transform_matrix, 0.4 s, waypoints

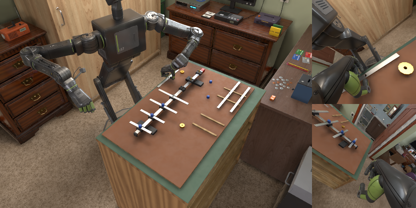R 350 -420 1013, 0 0 -100, 97 26 0, 15, tips 18 26 107, 17 68 107, 6 43 74, -10 40 66, -21 39 60. L 271 185 876, 0 0 -100, 97 26 0, 11, tips 17 -27 107, 18 -63 108, 6 -44 74, -10 -40 66, -22 -39 60. Base. Camera 1293 -662 1926, -58 42 -70, 60 80 -3
right matrix: -0.257 0.966 -0.005 0.350 0.967 0.257 0.000 -0.420 0.002 -0.004 -1.000 1.013; gripper: 0.015; thumb: 0.018 0.026 0.107; index: 0.017 0.068 0.107; middle: 0.006 0.043 0.074; ring: -0.010 0.040 0.066; little: -0.021 0.039 0.060
left matrix: -0.257 0.966 0.000 0.271 0.966 0.257 0.002 0.185 0.001 0.001 -1.000 0.876; gripper: 0.011; thumb: 0.017 -0.027 0.107; index: 0.018 -0.063 0.108; middle: 0.006 -0.044 0.074; ring: -0.010 -0.040 0.066; little: -0.022 -0.039 0.060
base: 0.000 0.000 0.000

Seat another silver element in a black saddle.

right matrix: -0.257 0.967 -0.005 0.350 0.967 0.257 0.001 -0.420 0.002 -0.004 -1.000 1.013; thumb: 0.017 0.025 0.107; ring: -0.010 0.040 0.065
left matrix: -0.256 0.967 0.001 0.270 0.967 0.256 0.002 0.185 0.001 0.002 -1.000 0.863; gripper: 0.003; thumb: 0.017 -0.033 0.107; index: 0.018 -0.057 0.108; little: -0.021 -0.039 0.060
